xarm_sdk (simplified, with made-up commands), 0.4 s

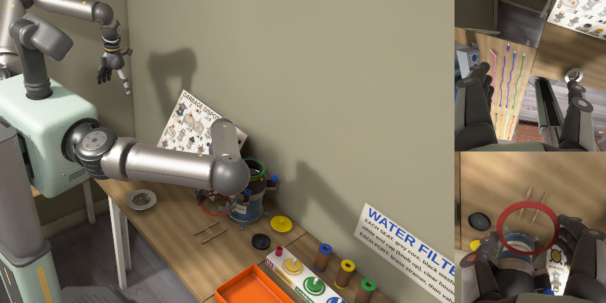R 422 -355 149, 1 2 -100, -31 95 2, 103, tips 0 -64 145, 23 52 147, 0 57 146, -23 54 147. L 477 236 348, 0 0 -100, 0 -100 0, 126, tips 0 76 145, 23 -74 147, 0 -74 147, -23 -74 147. Base. Camera -437 -1033 1201, 64 48 -60, 64 -76 7
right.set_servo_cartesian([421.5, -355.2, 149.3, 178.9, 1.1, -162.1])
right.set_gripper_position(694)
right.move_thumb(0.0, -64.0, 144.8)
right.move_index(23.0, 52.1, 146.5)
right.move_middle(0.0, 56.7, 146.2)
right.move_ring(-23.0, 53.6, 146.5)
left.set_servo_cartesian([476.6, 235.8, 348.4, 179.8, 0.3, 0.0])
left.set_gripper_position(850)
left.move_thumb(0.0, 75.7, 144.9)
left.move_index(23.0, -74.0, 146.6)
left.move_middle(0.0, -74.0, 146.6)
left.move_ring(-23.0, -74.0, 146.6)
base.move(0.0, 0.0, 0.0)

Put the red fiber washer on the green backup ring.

right.set_servo_cartesian([452.2, -358.2, 239.5, 179.1, 0.6, -153.3])
right.set_gripper_position(594)
right.move_thumb(0.0, -54.2, 146.5)
right.move_index(23.0, 48.8, 146.7)
right.move_middle(0.0, 49.2, 146.8)
right.move_ring(-23.0, 49.2, 146.6)
left.set_servo_cartesian([476.6, 235.8, 348.3, 179.7, 0.3, 0.0])
